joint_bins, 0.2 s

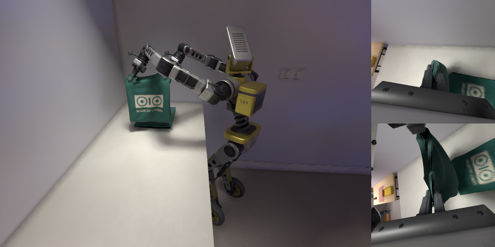R joints 105 -17 -66 65 89 -73 54, 387 277 378, 15 64 -75, 57 -68 -47, 7. L joints 127 38 -119 69 76 -103 -131, 549 425 363, 14 65 -75, 56 -68 -48, 7. Torso joints 386. Base. Camera -442 1020 685, 57 -65 -50, -74 -67 2

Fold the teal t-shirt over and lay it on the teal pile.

125 130 126 133 125 131 133 14 127 130 128 132 127 129 132 12 128 128 128 128
